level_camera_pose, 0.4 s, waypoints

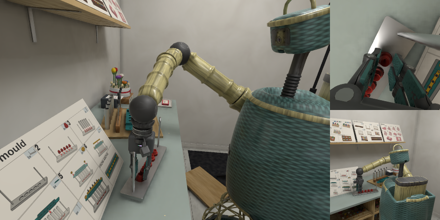R -52 423 511, 0 100 -1, -100 0 5, 27. Base. Camera 474, 3 35 94, 100 -8 0
R487606378500600499400500505027 B500500500

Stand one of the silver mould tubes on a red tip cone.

R480590389499600499400499509046
